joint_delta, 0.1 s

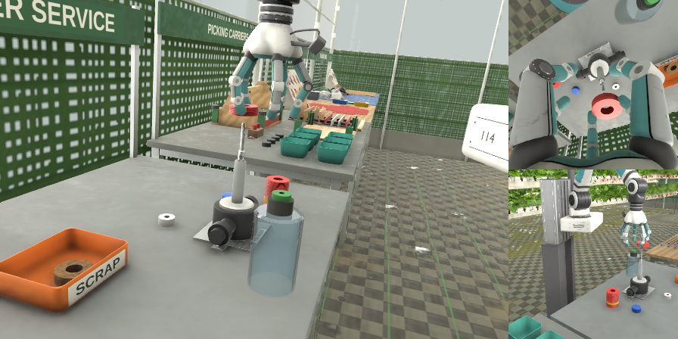R joints 40 18 112 0 49 -25, 431 -308 262, 0 0 -100, 97 -25 0, 87, tips 0 -51 147, 48 -15 146, 32 41 147, -33 41 147, -48 -15 146. Torso joints 716. Base. Camera 545 454 353, -13 -96 -27, -99 11 9

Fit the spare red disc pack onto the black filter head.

R500504505501494500485t500500500i500500500m483499498r517498497l500500500 B500500500
